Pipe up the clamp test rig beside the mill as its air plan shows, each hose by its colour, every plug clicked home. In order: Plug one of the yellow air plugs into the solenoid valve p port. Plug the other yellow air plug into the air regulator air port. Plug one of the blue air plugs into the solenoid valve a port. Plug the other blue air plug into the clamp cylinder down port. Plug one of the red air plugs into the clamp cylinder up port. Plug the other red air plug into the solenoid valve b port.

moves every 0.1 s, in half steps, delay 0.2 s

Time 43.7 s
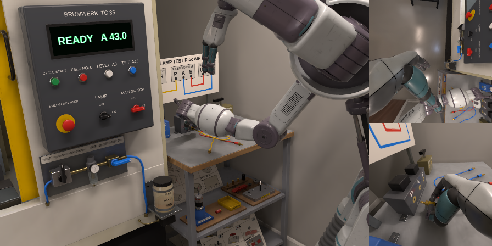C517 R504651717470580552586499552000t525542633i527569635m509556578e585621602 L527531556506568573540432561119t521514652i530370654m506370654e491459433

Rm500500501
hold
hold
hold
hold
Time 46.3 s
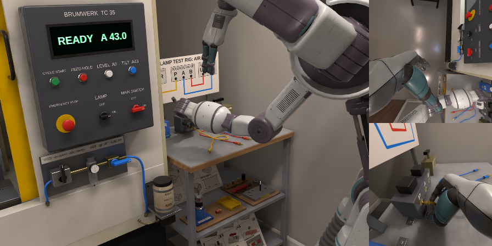C517 R502650724470580552586499552000t525542633i527569636m509556578e581617606 L527531556506568573540432561119t521514652i530370654m506370654e491459433

Rt503516492i503485491
Rt504518491i503484490
Rt504520490i502482489
R497500504
hold
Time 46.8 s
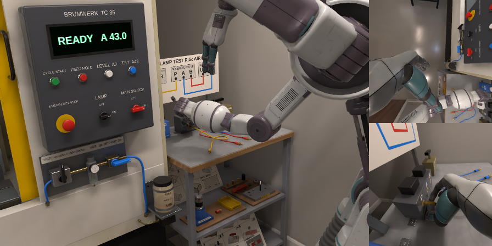C517 R501650725470580552586499552000t524542633i528569635m509556578e580615607 L527531556506568573540432561119t521514652i530370654m506370654e491459433

Rt504515493i503486492
R500502502t501505498i501495498
R500502500t500499500i500501500
R500502500
R502502500500502500500t500499500
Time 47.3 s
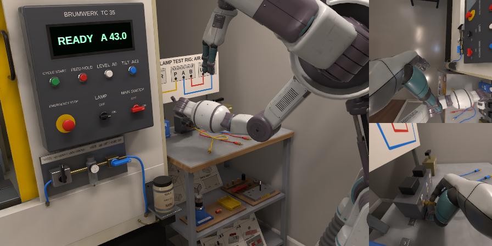C517 R501650725470580552585499552000t524542633i527569635m509556578e580615607 L527531556506568573540432561119t521514652i530370654m506370654e491459433

R505504491500514500500t500499500i500501500
R510504483500528500500t500497500i500503500
R513504476500536500500t500496499i499504499
R515504476500536500500
R510502485500524498500t500499500i499504500m500499505
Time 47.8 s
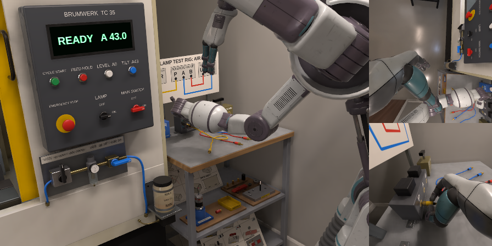C517 R502651723476580556591499541006t524538633i527573635m509556579e577614606 L527531556506568573540432561119t521514652i530370654m506370654e491459433

R505500493t500502501m500500507
Rt500503501m500500507
Rm500500507
Rm500499506
Rt500501500m499499506
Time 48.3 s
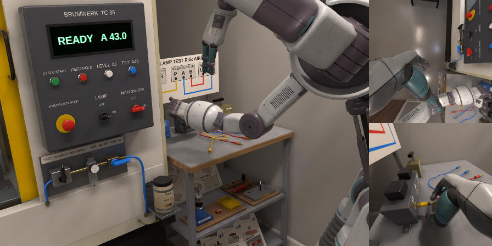C517 R505651720484580558596499528008t524538633i526577635m509555586e572612605 L527531556506568573540432561119t521514652i530370654m506370654e491459433

Rm499499505
Rm499500504
Rt500501500i500498500m500500502
R498500502t500504500i501495500m500501500
Rt500504500
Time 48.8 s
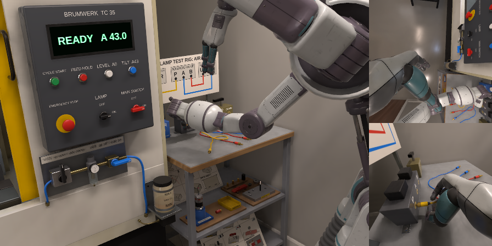C517 R504651720484580558596498528006t524540633i526577635m508554594e572611605 L527531556506568573540432561119t521514652i530370654m506370654e491459433

R498500502t500504500i501495500
Rt500504500i500495500
Ri500495500
Rt501504500i501495500
Rt501499500i501495500
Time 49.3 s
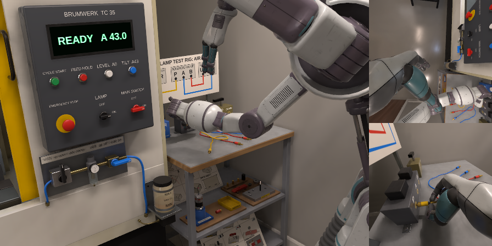C517 R504651720484580558596498528000t523544634i527571636m508554593e571611605 L527531556506568573540431561119t521514652i530370654m506370654e491459433

R499502504t502505497i501495497m500500499
R495502511t503513493i502488493m500500496
R490502515t504521489i504483489
R488500520t504521489i504482489m500500496
R487498522m500500496
R485500524m500500496
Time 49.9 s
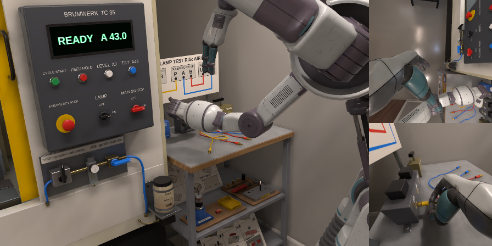C517 R504651721485580558596498528000t523547633i528567634m508554589e571610606 L527531555506568573540431561119t521514652i530370654m506370654e491459433

R485500526m500500496
Rm501500496
Rm501500496
Rm500500496
R492502515
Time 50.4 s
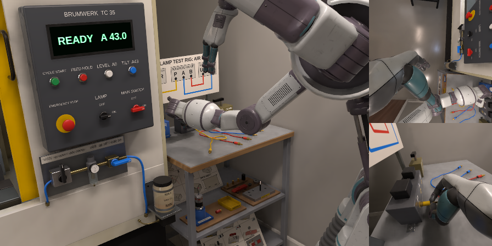C517 R502651723484580558596498528000t519549631i528568634m509555583e569608608 L527531555506568573540431561119t521514652i530370654m506370654e491459433

Rm500501498
R494502513
R500502502
R507502493
R507502493
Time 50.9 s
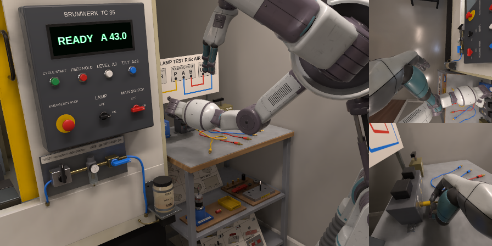C517 R502651723484579559596498528000t519549631i528568634m509556579e569608608 L527531555506568573540431561119t521514652i530370654m506370654e491459433

hold
hold
Ri504482489
hold
hold
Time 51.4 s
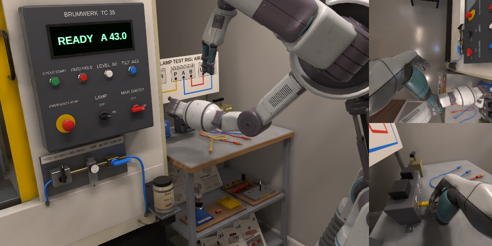C517 R503651722484580558596498528000t519548631i528566635m509556579e570609607 L526531556506568573540432561119t521514652i530370654m506370654e491459434

Ri504483489
R500498500t506509495i502492493m500499503
Rt504495500i499506498m500498509
R502496498t503486503i498516500m500499509
R503488496500494502500t503485503i498517501m499500509
R505478493500488502500t503488502m499501509
R514466484500478500500t502496500i499503501e553542487
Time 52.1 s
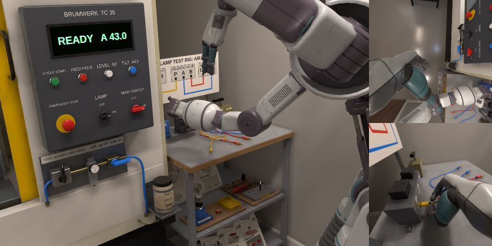C517 R503650722484580558596498528006t522539633i526577634m509554588e570609607 L526532556506568573540432561119t521514652i530370654m506370654e491459433

R521458475500470500500t501500500m500500502
R523468475500470500500i500499500m500500499
R516482484502474500500
R507494493502484500500m500500499
R502500498
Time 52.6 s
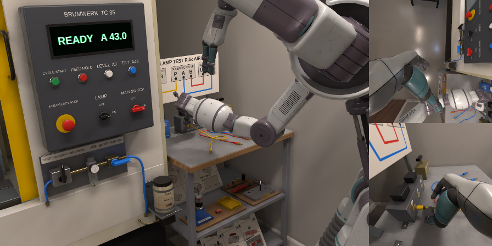C517 R507642717472580553588499548015t524533633i526583635m508554594e583620603 L527531556506568573540431561119t521514652i530370654m506370654e491460433

hold
hold
R500498500498492500500t500499500i500501500
R502494498498480500500
R505492495498468500500
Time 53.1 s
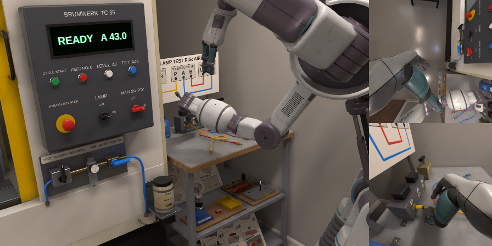C517 R507642716470580552585498552015t524533633i526583635m508554593e587622602 L526531556506568573540432561119t521514652i530370654m506370654e491459433

R509492491498462498500
R511490489498460498500e572520509
R512492484498460498500e576518510
R513494478498458498500e578516508
R515494474498458498500e578514508
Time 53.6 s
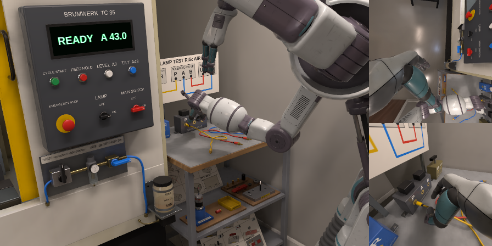C517 R508640714457581540566498575016t524533633i526584635m508554593e599626603 L527531556506568573540431561119t521514652i530370654m506370654e491460433

R514494470498458500500e580510510
R516496468496458499500e582508514
R517498463496458499500e583504515
R519498463498458498500
R521498461498458498500
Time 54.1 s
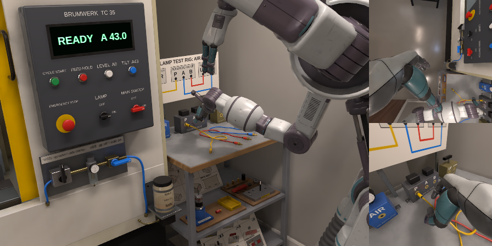C517 R511638705448583521535498594016t524533633i526584635m508554593e619629605 L527531556506568573540431561119t521514652i530370654m506370654e491460433

R521498459498458498500
R521500457498458498500
R521500457498458498500
R520502455498458498500e583472532
R520504455498458498500
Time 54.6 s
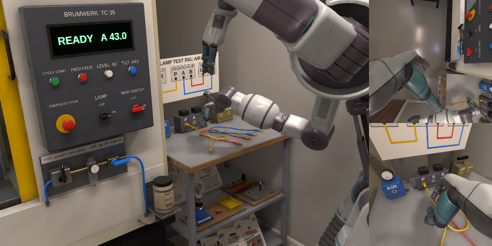C517 R516638694447585501499498600016t524533633i526584635m508554593e639628610 L527531556506568573540431561119t521514652i530370654m506370654e491460433

R522506455498458498500
R521506457498458498500
R521508457498458498500
R519508457500458498500
R519510459500458498500
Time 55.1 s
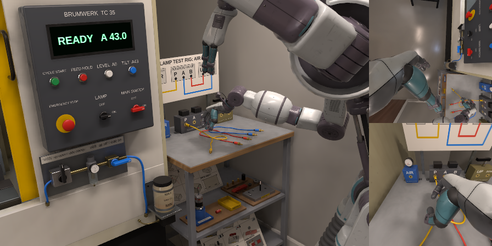C517 R521639681452586482464499593016t524533633i526584635m508554593e657620618 L527531556506568573540431561119t521514652i530370654m506370654e491460433

R517510461500458498500
R516512466500458498500
R514514468500458498500
R512516470500458498500
R511518472500458498500
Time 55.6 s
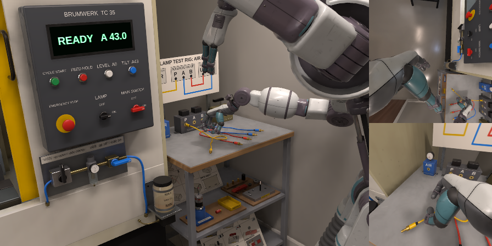C517 R525642670464588468433499574016t524533633i526584635m508554593e670609627 L527531556506568573540431561119t521514652i530370654m506370654e491459433

R509518477500460498500
R508518481500460498500
R506520485500458498500
R503522490502460498500
R501520494502466500500
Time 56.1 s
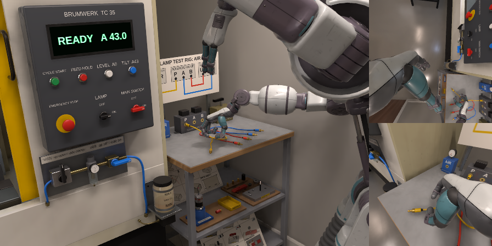C517 R529647663479589459411500545016t524533633i526584635m508554593e671599636 L527531556506568573540432561119t521514652i530370654m506370654e491459433

R500514498500476500500
R500506500500488500500
hold
hold
R494510485500492500500
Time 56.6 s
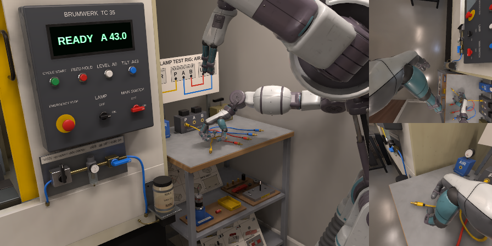C517 R529651662489589457403500524016t524533633i526584635m508554593e666598640 L526531556506568573540432561119t521514652i530370654m506370654e491459434

R486522470500484500500
R481530460500484498500
R481532464500488498500
R486530470
R493528481
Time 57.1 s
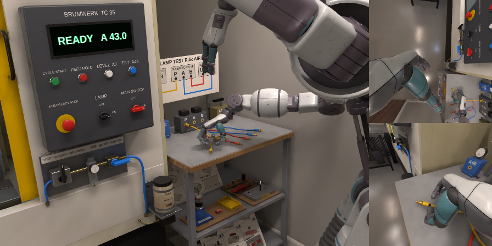C517 R527655656494589456401501516016t524533633i526584635m508554593e663600639 L527531556506568573540432561119t521514652i530370654m506370654e491459434

R497522492
R499518496
hold
R500510500
hold
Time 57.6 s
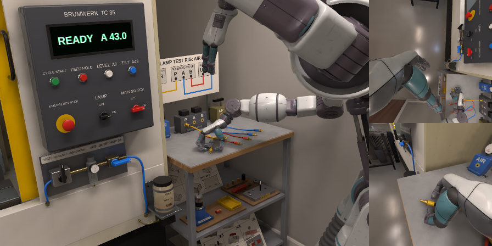C517 R525660652494589456401500514016t524533633i526584635m508554593e660603637 L527531556506568573540432561119t521514652i530370654m506370654e491459433

Rt499499501
Rt499501501i500499501
Rt499505501i500496501
R500508502
Ri500496500
